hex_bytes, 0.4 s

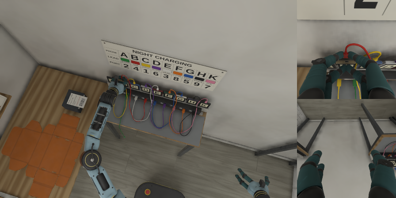R 508 1171 0, 16 82 55, -96 0 28, 112, tips 19 -66 131, 19 66 131, -19 66 131, -19 -66 131. L -164 1215 546, 21 61 76, 96 0 -27, 5, tips 18 9 130, 19 -12 130, -19 -5 130, -19 5 130. Base. Camera 2227, 0 94 33, 100 0 0

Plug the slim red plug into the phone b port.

80080080080080080000080080080080080080080080080080080080077781F8307FC7E27FAFFF800800800800800800800800800800800800800800800
